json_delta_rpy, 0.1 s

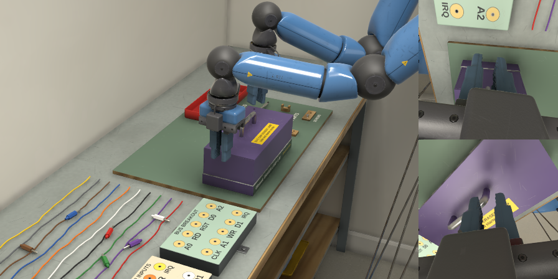R 511 -165 185, 7 1 -100, -88 -46 -6, 20. L 630 93 158, 0 0 -100, 82 -58 0, 17. Base. Camera 788 1435 873, -9 -89 -45, -100 8 2

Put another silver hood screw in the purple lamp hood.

{"right": {"position": {"x": -13.5, "y": -15.3, "z": -7.9}, "rotation": {"roll": -0.4, "pitch": 0.6, "yaw": 7.9}}, "left": {"position": {"x": 0.3, "y": -14.0, "z": -0.2}, "rotation": {"roll": 0.1, "pitch": 0.0, "yaw": 11.9}}}
